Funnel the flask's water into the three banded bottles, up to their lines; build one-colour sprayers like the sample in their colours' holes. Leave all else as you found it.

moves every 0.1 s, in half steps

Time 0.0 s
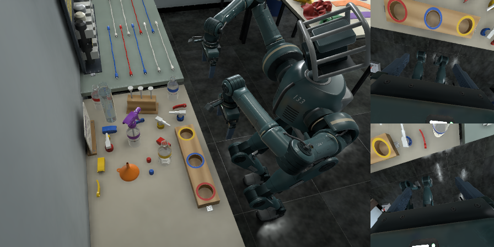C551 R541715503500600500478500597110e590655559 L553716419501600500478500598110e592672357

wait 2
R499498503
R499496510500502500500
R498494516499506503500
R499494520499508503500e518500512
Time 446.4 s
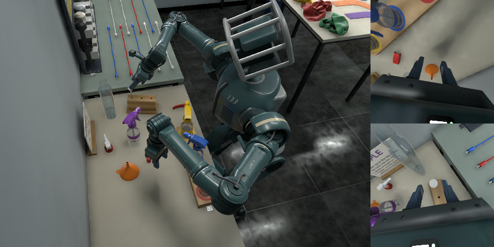C551 R453730489442582504508500600047e502690560 L492728384501600500447500415042e543682331

hold
hold
hold
hold
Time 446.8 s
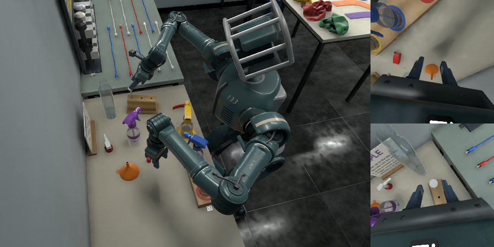C551 R453730489442582504508500600047e502690560 L492728384501600500447500415042e543682331

hold
R492518503500500500491
R486536504
R486540504
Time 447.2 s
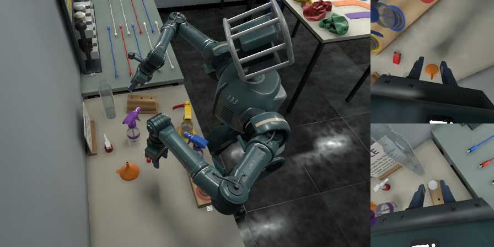C551 R451735489443582504508500600038e502691560 L492728384501600500447500415042e543682331

R489532502
R496516501
hold
hold
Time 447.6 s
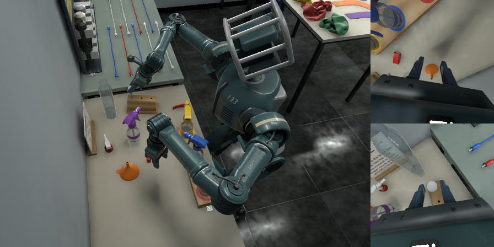C551 R450738490443582504508500600038e502693560 L492728384501600500447500415042e543682331

R500500500
hold
R500500500500502500482
hold
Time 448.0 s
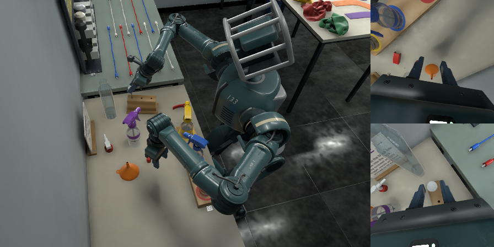C551 R450738490443582505509500600032e502693560 L492728384501600500447500415042e543682331

hold
hold
hold
hold
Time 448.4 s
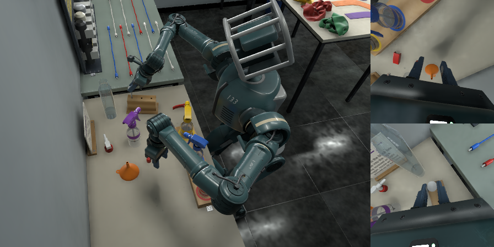C551 R450738490443582505509500600023e502693560 L492728384501600500447500415042e543682331

hold
hold
hold
hold
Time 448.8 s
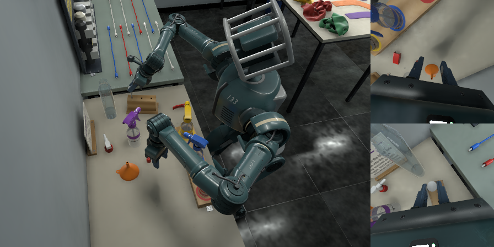C551 R450738490443582505509500600023e502693560 L492728384501600500447500415042e543682331

hold
hold
hold
hold
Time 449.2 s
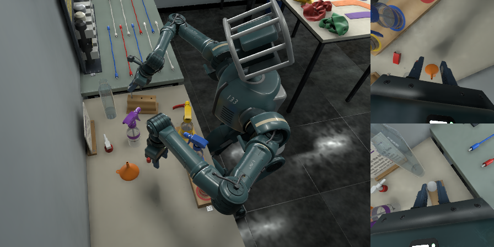C551 R450738490443582505509500600023e502693560 L492728384501600500447500415042e543682331

hold
hold
hold
hold
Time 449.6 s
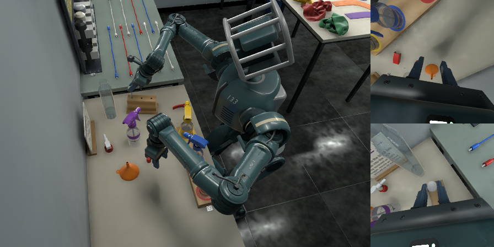C551 R450738490443582505509500600023e502693560 L492728384501600500447500415042e543682331

R500488500500500500496 L504500485
R500472500 L510500464
R500444500 L518500433
R501424497 L523498405e568508462
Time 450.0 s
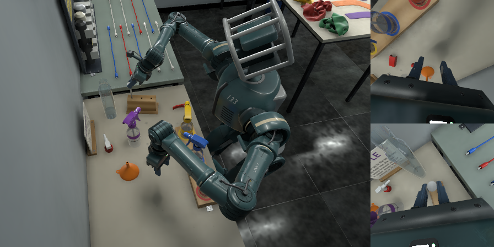C551 R450729490442582505509500600022e502691560 L495728373501600500447500415042e549684327

R501412494499500498500 L529498389
R502408489493506497500 L530498383
R506416462478520496500 L530500386
R508426432461536492500e470458455 L527500396
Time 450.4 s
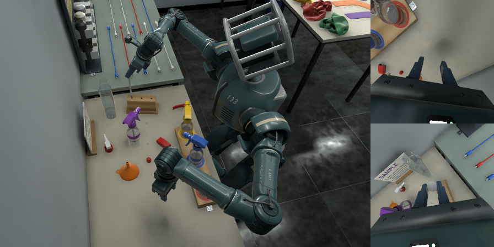C551 R451711484445584501519511598022e500684556 L502728349501600500447501415042e566687319

R511434408448550487500e463458441 L520500422
R515438393439560481500e462462432 L512500449
R519444388438564476500e464466428 L504500478
R524448388440566475500e470468426
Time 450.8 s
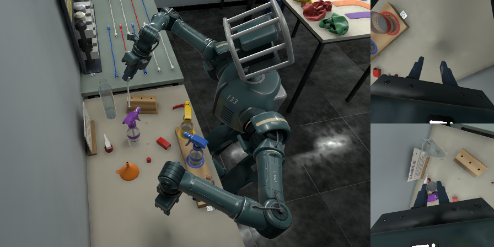C551 R455698462456589486561541568022e492676541 L504728340501600500447501415042e572689318

R531454388444568470500e474470426 L500500500
R538458388447568463500
R545464388451572458500
R551470389457574454500
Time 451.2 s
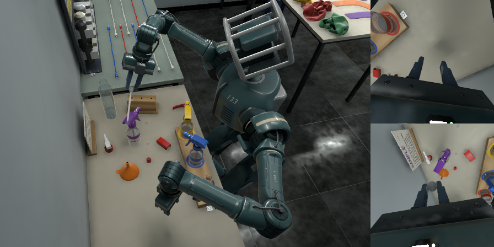C551 R462690441469591473591537519022e487670525 L504728340501600500447500415042e572689318

R559476391462574451500
R565480392464576447500
R571484397471576445500e503478428
R576488401477576441500e508478430
